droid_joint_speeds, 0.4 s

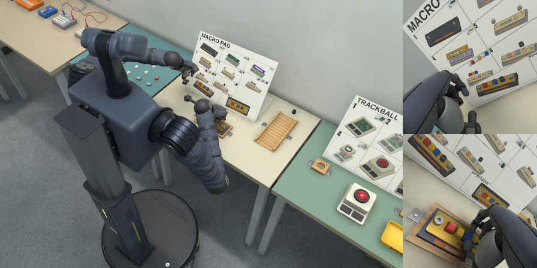R joints 12 18 -38 122 -4 -93 44, 450 -102 27, 0 0 -100, 100 -6 0, 6, tips 19 32 107, 19 60 108, 7 45 62, -10 43 56, -22 41 51. L joints 64 36 -76 113 34 -90 80, 535 110 113, 0 0 -100, -99 -15 0, 17, tips 17 -24 107, 17 -69 108, 7 -43 74, -10 -41 66, -21 -39 59. Torso joints 698. Base. Camera -413 -671 1236, 50 37 -78, 59 -80 -1

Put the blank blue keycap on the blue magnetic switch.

[-0.01, 0.00, 0.00, -0.02, -0.01, 0.03, 0.00, 1.00, 0.000, 0.000, 0.000, 0.000, 0.000, 0.000, 0.000, 0.000, 0.000, 0.000, 0.000, 0.000, 0.000, 0.000, 0.000, 0.00, 0.00, 0.00, -0.01, 0.00, 0.01, 0.00, 0.81, 0.000, 0.000, 0.000, 0.000, 0.000, 0.000, 0.000, 0.000, 0.000, 0.000, 0.000, 0.000, 0.000, 0.000, 0.000, 0.000, 0.000, 0.000, 0.000]
